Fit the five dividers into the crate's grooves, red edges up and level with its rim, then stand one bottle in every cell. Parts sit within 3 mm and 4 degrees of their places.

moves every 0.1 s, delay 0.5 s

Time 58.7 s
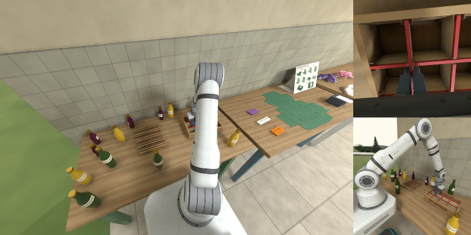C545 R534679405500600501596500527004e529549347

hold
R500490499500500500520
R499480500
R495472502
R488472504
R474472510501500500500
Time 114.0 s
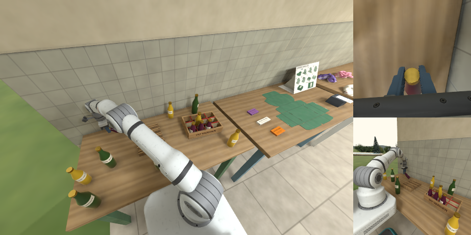C545 R376669383500600500451500587024e446583329

R529494515
R526497514
R521499512
R512500507
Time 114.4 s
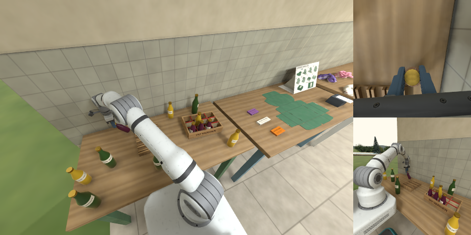C545 R387662389500600500451500587024e452574331

hold
R501499499
hold
hold
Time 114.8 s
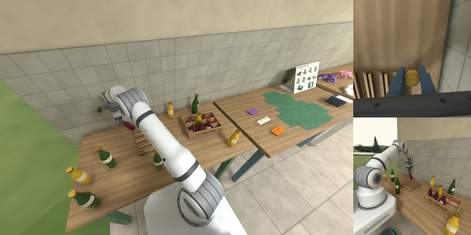C545 R398661395500600500451500587024e458568334

R506499504
R513499507
R519498510
R522499511
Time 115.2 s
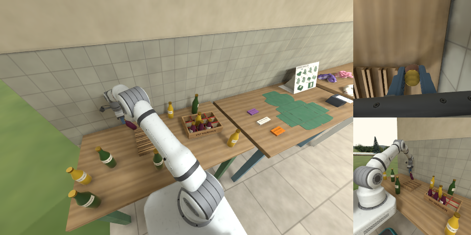C545 R400661397500600500451500587024e460567335

R522501511
R519502510500500499509
R512502506
hold
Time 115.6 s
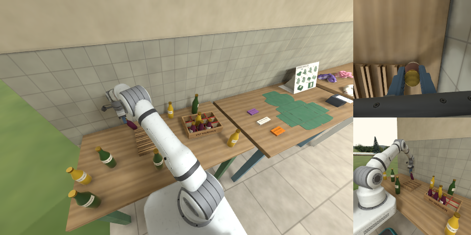C545 R403661398500600500451499587024e461567336

hold
hold
hold
hold
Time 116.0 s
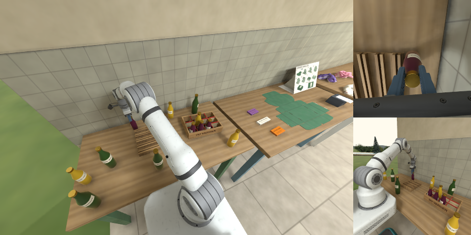C545 R411661403500600501451499587024e466564338

R501491500499500500490
R503480500
R513466501
R525458499
R537458499
R544463499
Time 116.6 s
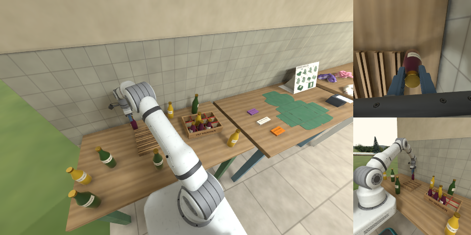C545 R412661403500600501451499587024e466564338

R549468500500502500500
R550471500500505500500
R552474499500509500500
R553476499500511500500
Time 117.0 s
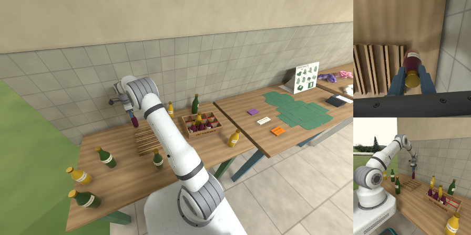C545 R417650403500600500451500587024e471557336

R553477499500512500500
R554478499500513499500
R554480499500513499500
R555481499500512500500
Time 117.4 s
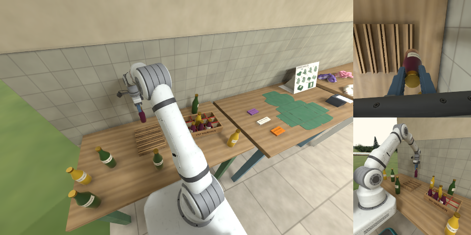C545 R436636403500600500454500589024e483543331

R555482499500512500500
R555483499500512500500
R555485499500513499500
R556486499500512499500
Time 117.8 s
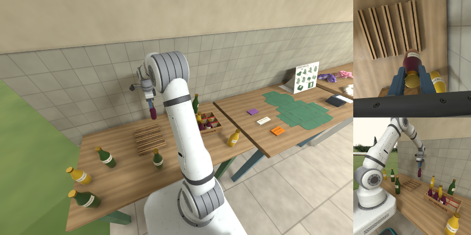C545 R458627403500600500470500595024e496534325

R556487499500509500500
R556488499500506500500
R557489500
R557491500
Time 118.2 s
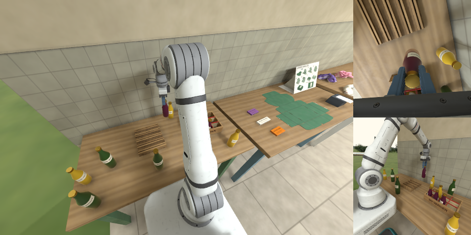C545 R481620403499600500487500599024e507528320

R557493499
R557494498
R557494499
R558496499
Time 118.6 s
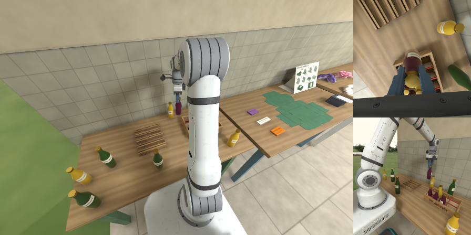C545 R504615402499600500501500600024e516525316

R558500499
R557503499500500500500
R555509499
R553516499
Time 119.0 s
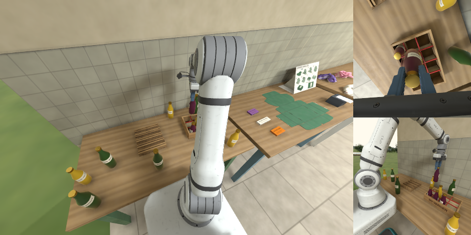C545 R528612402499600500501500600024e524524314

R547528498
R540537499
R528545499
R517548499
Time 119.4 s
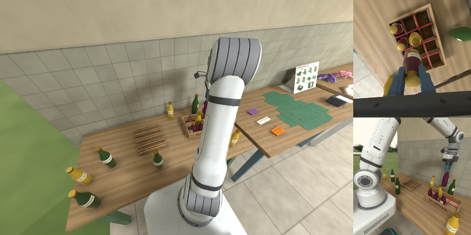C545 R552612402499600500501500600024e532525316

R508540499
R503528499
R500513499
R499504499
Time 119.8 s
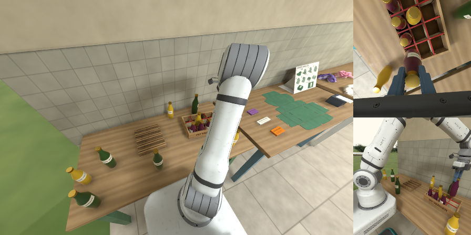C545 R572622401499600500501500600024e541529321

hold
hold
R500504500
R500510499
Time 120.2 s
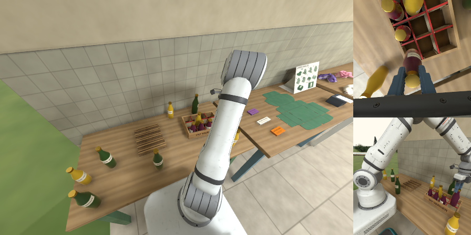C545 R577639401500600500501500600024e546534327

R500516499
R500518499
R500523500
R500526500
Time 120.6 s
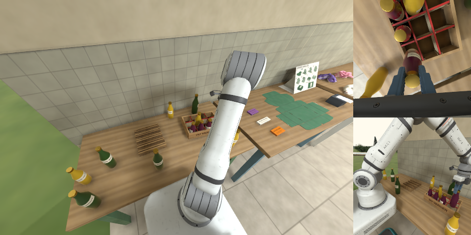C545 R577641401500600500501500600024e546535328

R500526500
R500522499
R500514499
R500506499
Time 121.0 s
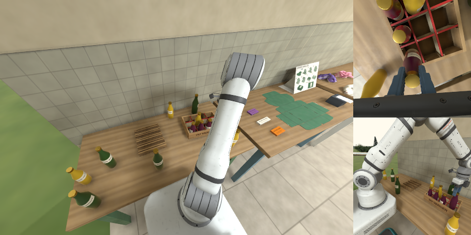C545 R577647401500600500501500600024e547537330

R500501500
hold
hold
R500500500500500500522
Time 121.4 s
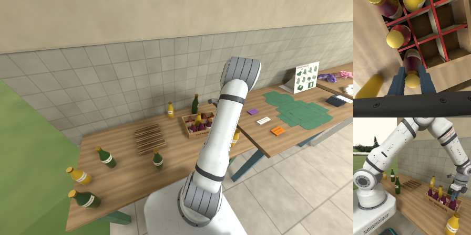C545 R577657401500600500501500600024e549541334

hold
hold
hold
hold
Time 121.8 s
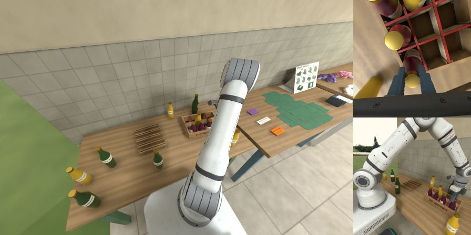C545 R577659401500600500501500600024e549542335

hold
hold
hold
R500491500
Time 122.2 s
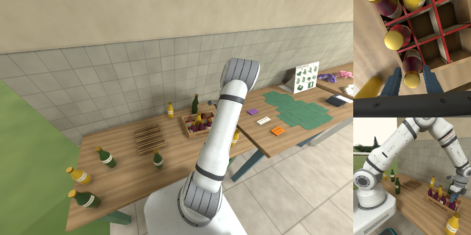C545 R577659401500600500501500600043e549542335

R500481500500501500500
R501473498500504500500
R502471496500508500500
R506473492500513500500
R508478487500517500500
R511484483500519500500
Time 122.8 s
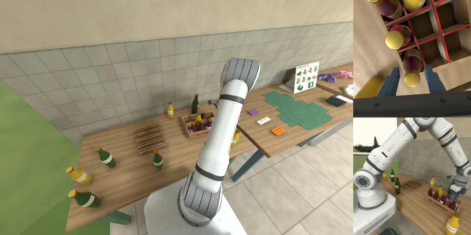C545 R577657401499600500502500600046e549541335

R513489480500519500500
R515493478500519500500
R515495477500519500500
R515496477499519500500
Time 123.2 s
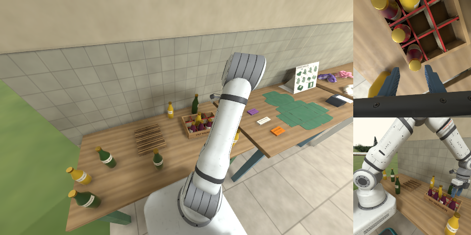C545 R578646399500600500516500599046e547536329

R515496477499519500500
R516497477499519500500
R516497476500519499500
R515497477500519499500
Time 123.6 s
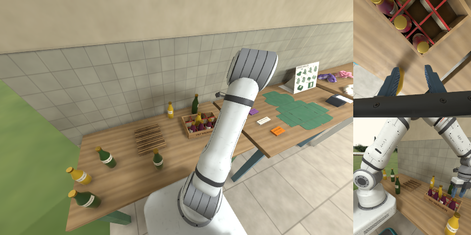C545 R584641390500600501542499591046e548532322

R515499477500519500500
R515500477500518500500
R515502478500516500500
R512505481499511500500
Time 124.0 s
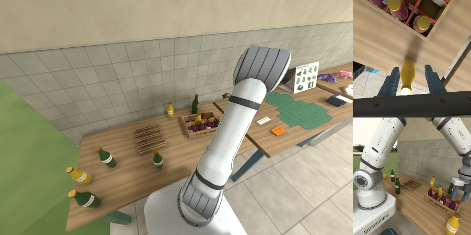C545 R590640381500600500565500576046e550529317

R509508486499506500500
R506506492500503500500
hold
R500500499
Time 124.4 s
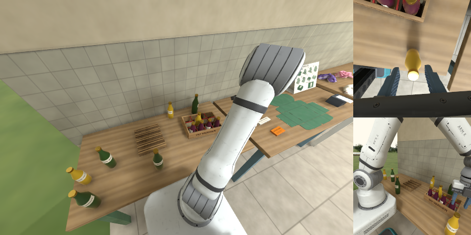C545 R597640371500600501583499556046e551527311

hold
hold
hold
R500506501
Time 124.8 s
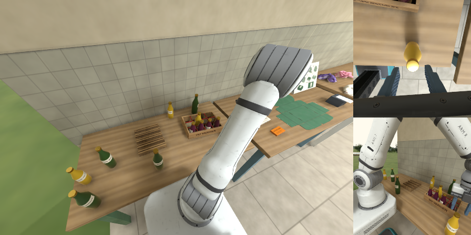C545 R600642366500600501587500549046e553527310

R501512501
R501520501
R500523500
R500521500
R500515500
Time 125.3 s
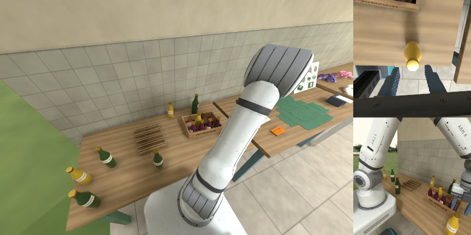C545 R600642366500600500587500549046e553527310

R500508500
hold
hold
R500499500500500500460
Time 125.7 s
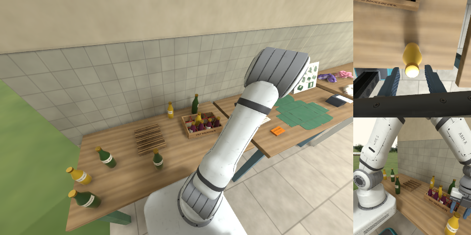C545 R600649367500600500587500549046e556530313

R500499500500500500460
R500500500500500500460
hold
R500500499500500500463
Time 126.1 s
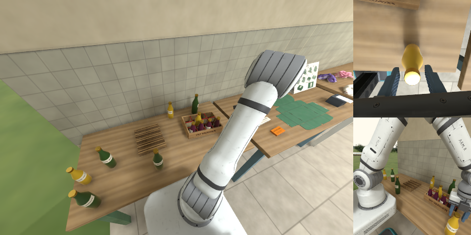C545 R600654367500600500587500549046e558531315

hold
hold
hold
hold
hold
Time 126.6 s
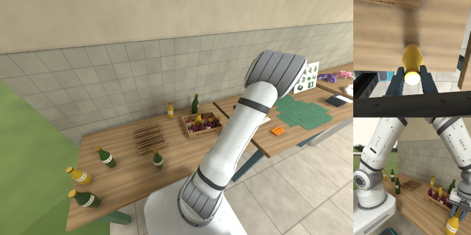C545 R600654367500600500587500549025e558531315

R500492501
R499482503
R496469510
R492459516
R490453522
R489452526
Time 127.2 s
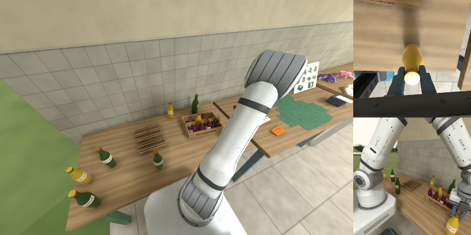C545 R600654366500600501587500549024e558531315

R487453528
R486455530
R484458533
R482461536
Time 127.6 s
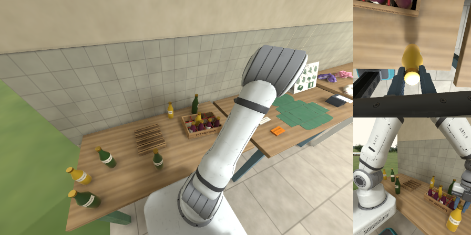C545 R598640371500600500587500549024e553528312

R479468540
R477476543
R475490546
R475503545
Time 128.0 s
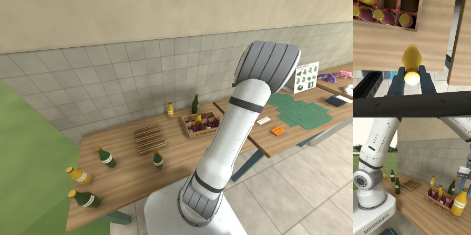C545 R592621383500600500587500549024e547526311

R479517537
R485527527
R491539515
R496544507
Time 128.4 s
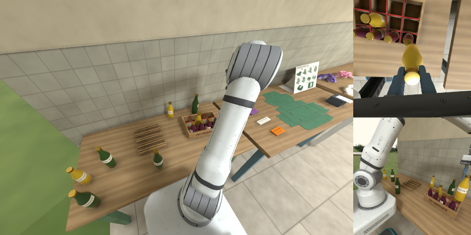C545 R583610399500600500587500549024e545528317

R498538501
R500526499
R500513499
hold
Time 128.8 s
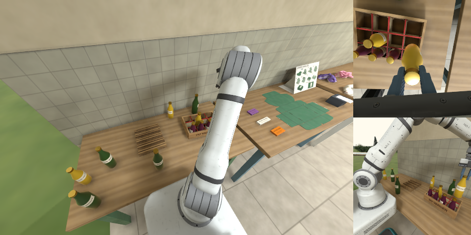C545 R575618414500600500587500549024e544535328

hold
hold
R500503499
R500510499
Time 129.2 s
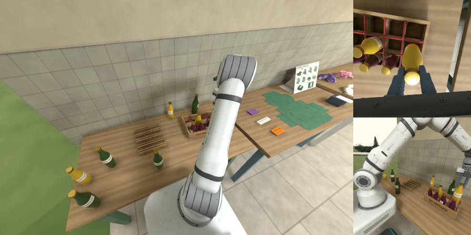C545 R575633415500600500587500549024e545539334

R500515499
R500518499
R500522499
R500525499
R499525499
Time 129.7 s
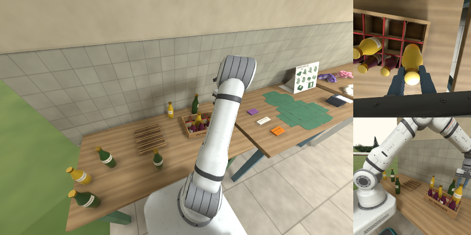C545 R575634415500600501587500549024e545540334

R499521499
R500513500
R500505500
R500501500
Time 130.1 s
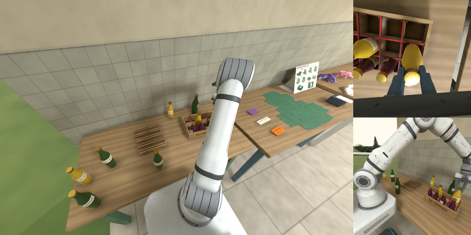C545 R575643415500600501587500549024e546542336

hold
hold
hold
R500499499500500500522
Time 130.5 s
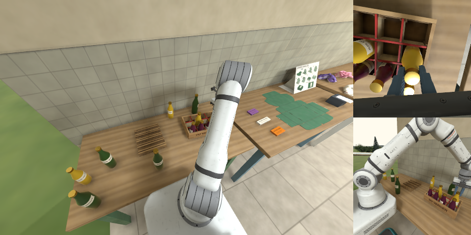C545 R575651415500600500587500549024e547545339

hold
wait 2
R500500500
hold
hold
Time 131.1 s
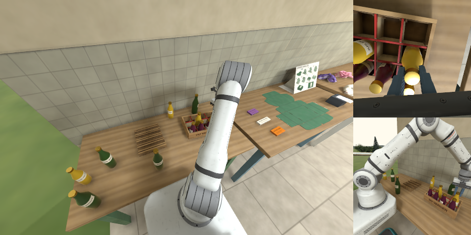C545 R574652415500600501587500549025e547545340

hold
R500490500
R499480501
R491473503
R481474505
R466479510
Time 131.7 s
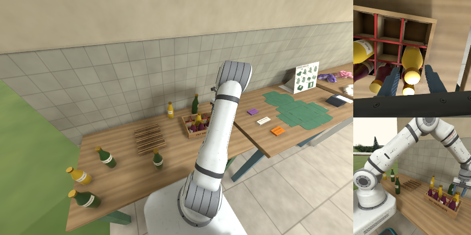C545 R575651415500600500587500549046e547545340

R453486513
R446492515
R444497516
R445500516
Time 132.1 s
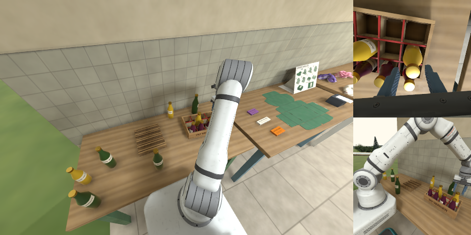C545 R573645415500600501587500549046e546543338

R445502516
R444502516
R444502516
R445502516
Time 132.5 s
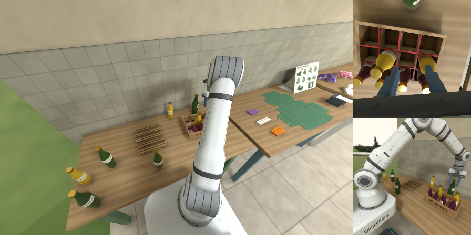C545 R556638420500600500587500549046e537541338

R445502516
R445502515
R445502516
R446504516
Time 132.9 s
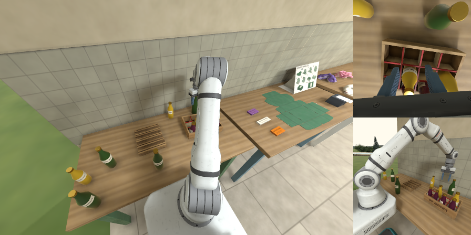C545 R533638427500600500587500549046e527543342

R449505515
R461506511
R474506507
R488504503
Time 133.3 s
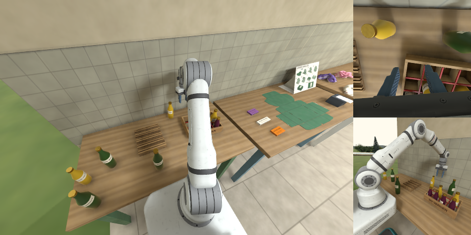C545 R510639433500600500587500549046e516548346

R496501501
hold
hold
hold
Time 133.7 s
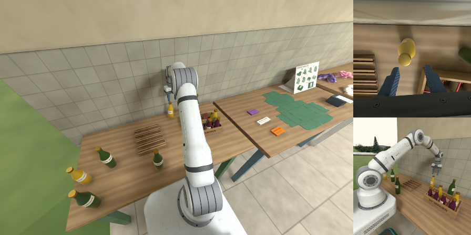C545 R489641439500600500587500549046e507556351

R500505500
R500512499
R500519499
R500522499
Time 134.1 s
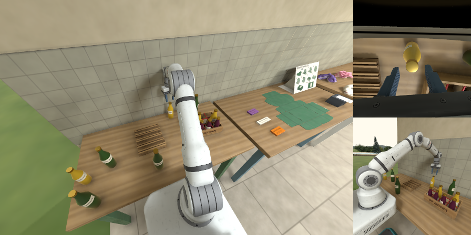C545 R486642440500600500587500549046e505558352

R500520499
R500516499
R500508500
hold
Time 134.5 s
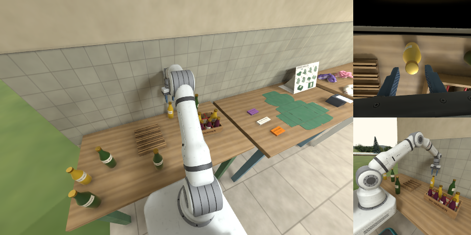C545 R486646439500600500587500549046e505558353

hold
R500499499500500500460
R500500499500500500460
R500500500500500500460
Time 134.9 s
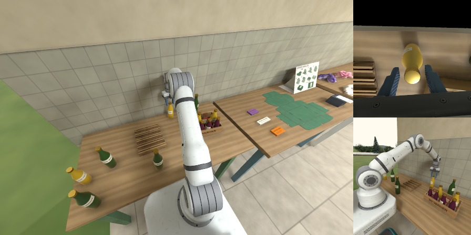C545 R486653439500600500587500549046e504561354

R500500500500500500464
hold
hold
hold
hold
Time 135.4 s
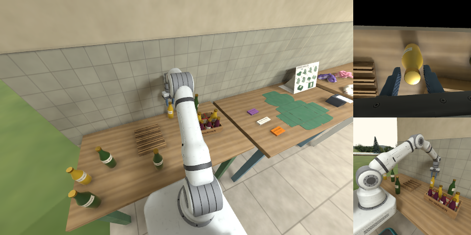C545 R486653439500600500587500549036e504561355

R501490499
R503479497
R511466491
R520459482500499500500
R529459474500493500500
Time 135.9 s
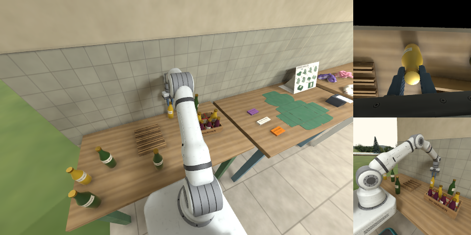C545 R486653439500600500587500549024e504561355

R534465468500488500500
R537472465500483500500
R538477464500481500500
R540487461500481500500
